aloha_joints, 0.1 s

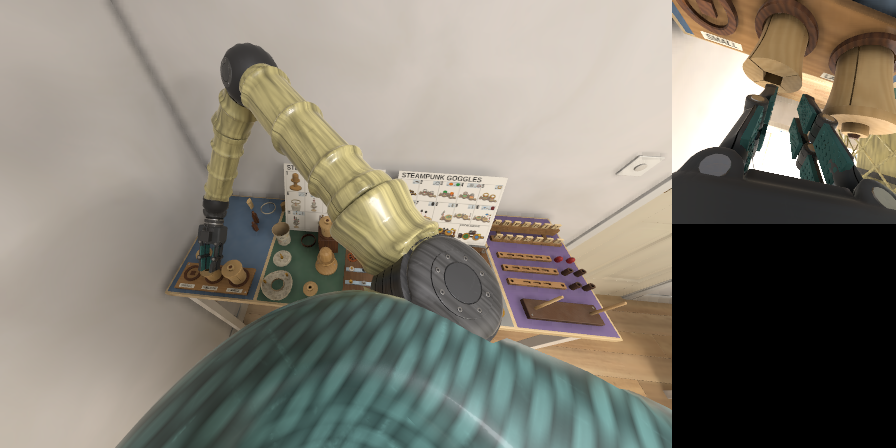R joints 106 16 20 88 22 -51 36, 693 -62 109, -38 67 -64, -85 -52 -4, 26. Torso joints 808. Base. Camera 98 -59 849, 38 -47 -79, -78 -63 0
[1.858, 0.283, 0.342, 1.541, 0.378, -0.899, 0.624, 0.23, 0.808, 0.000, 0.000, 0.000]

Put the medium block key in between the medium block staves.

[1.942, 0.260, 0.294, 1.554, 0.328, -0.930, 0.641, 0.27, 0.808, 0.000, 0.000, 0.000]
